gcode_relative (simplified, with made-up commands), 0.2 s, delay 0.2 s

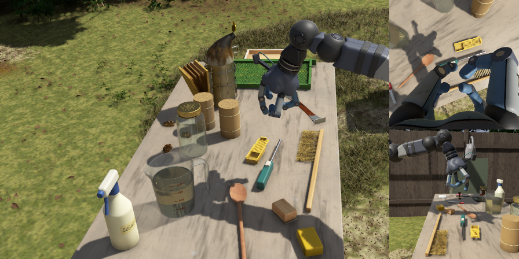R 602 -167 201, 38 -11 -92, -90 -28 -34, 7, tips 0 0 146, 23 0 108, 0 23 108, -23 0 108. Base. Camera 481 923 825, 25 -81 -52, -97 -24 -10

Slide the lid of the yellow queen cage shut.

G91 G1 X0.6 Y-3.4 Z0.6 A-0.4 B-0.3 C-0.2 S7.5
